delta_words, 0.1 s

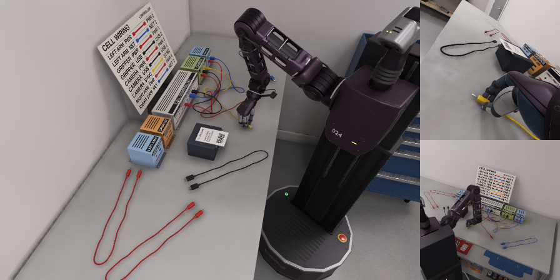R 165 817 852, 11 98 -14, -76 0 -65, 6, tips 13 30 104, 21 48 105, 5 49 105, -8 34 52, -17 33 47. Base. Camera 831, 0 73 68, 100 0 0

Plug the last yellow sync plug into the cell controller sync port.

R left 1 up 19 cw 1 close 6t502513496i498493497m500495497r500500499l500500499 B500500500
